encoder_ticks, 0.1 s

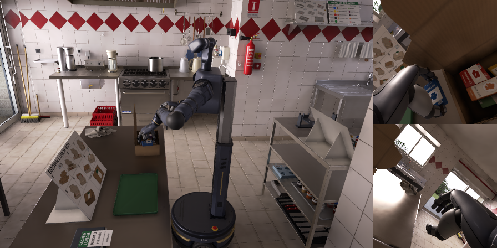R joints -52 31 14 132 -12 -3 43, 365 -304 1002, 66 11 -74, 73 12 67, 35, tips 15 22 124, 21 73 125, 4 72 125, -13 73 122, -28 75 109. L joints 63 65 -93 137 25 -83 96, 406 244 993, -3 2 -100, -96 -27 2, 62, tips 15 -9 124, 24 -86 125, 6 -86 125, -10 -43 56, -22 -42 51. Torso joints 830. Base. Camera 127 1734 1740, 2 -92 -38, -100 -4 3
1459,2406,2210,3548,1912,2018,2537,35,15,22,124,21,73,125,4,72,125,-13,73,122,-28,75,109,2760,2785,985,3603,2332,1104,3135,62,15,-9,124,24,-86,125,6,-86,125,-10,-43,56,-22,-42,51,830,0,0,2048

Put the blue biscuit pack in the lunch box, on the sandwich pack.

1458,2407,2210,3548,1912,2019,2538,36,15,22,124,21,73,125,4,72,125,-13,73,122,-28,75,109,2764,2660,985,3575,2336,1028,3166,46,15,-20,123,24,-81,125,6,-80,124,-10,-43,56,-22,-42,52,829,0,0,2048
